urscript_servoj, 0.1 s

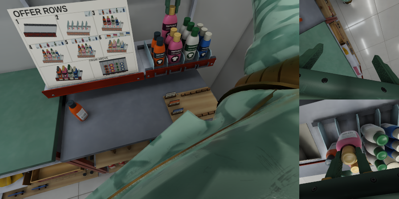R joints 120 57 -120 57 -111 112 -15, 506 -534 1193, 0 0 -100, -42 -91 0, 29. L joints 168 67 -131 109 -113 142 -172, 325 378 1350, 1 1 -100, -43 90 0, 110. Torso joints 433. Base. Head -41 56. Camera 91 -47 1457, 42 -36 -83, -66 -75 0
servoj([2.0886, 0.9929, -2.0890, 0.9956, -1.9325, 1.9484, -0.2573]) # right
rq_move(187) # right
servoj([2.9244, 1.1703, -2.2884, 1.8975, -1.9701, 2.4772, -3.0092]) # left
rq_move(0) # left
set_torso([0.433])
set_base([0.000, 0.000, 0.0000])
set_head([-0.7172, 0.9860])

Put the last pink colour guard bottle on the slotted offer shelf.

servoj([2.0751, 1.0008, -2.0851, 1.0022, -1.9314, 1.9327, -0.2452]) # right
rq_move(210) # right
servoj([2.9255, 1.1710, -2.2894, 1.8982, -1.9710, 2.4782, -3.0100]) # left
set_base([0.000, 0.000, 0.0001])
